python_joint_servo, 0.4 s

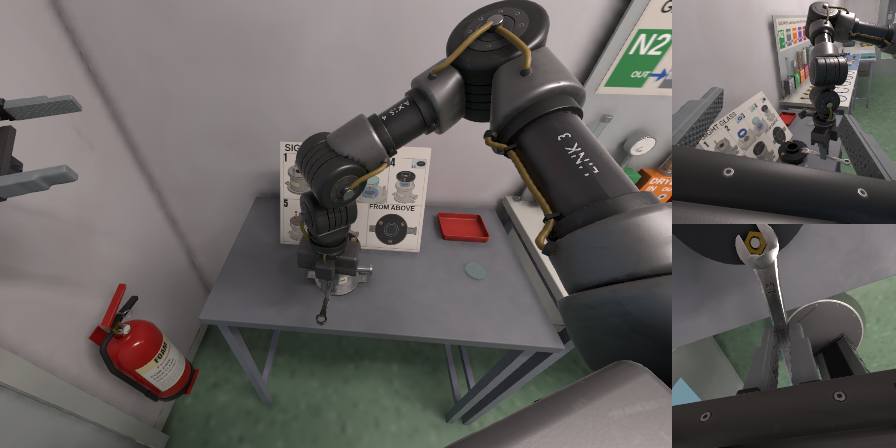R joints 112 15 -122 116 -58 8 38, 455 -130 141, 0 0 -100, -51 -86 0, 12. L joints 65 41 -23 92 -63 41 -131, 554 182 476, 0 -100 4, -94 -1 -34, 110. Torso joints 755. Base. Camera 128 -27 636, 69 -25 -68, -34 -94 0
right.servo_j([1.955, 0.267, -2.131, 2.030, -1.006, 0.142, 0.667])
right.gripper.move(0.012)
left.servo_j([1.133, 0.722, -0.400, 1.612, -1.093, 0.720, -2.281])
left.gripper.move(0.110)
torso.move(0.755)
base.move(0.000, 0.000, 0.000)

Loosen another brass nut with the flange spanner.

right.servo_j([1.981, 0.327, -2.172, 2.093, -0.982, 0.119, 0.313])
right.gripper.move(0.000)
left.servo_j([1.135, 0.721, -0.400, 1.611, -1.094, 0.719, -2.280])
base.move(0.000, 0.000, -0.001)
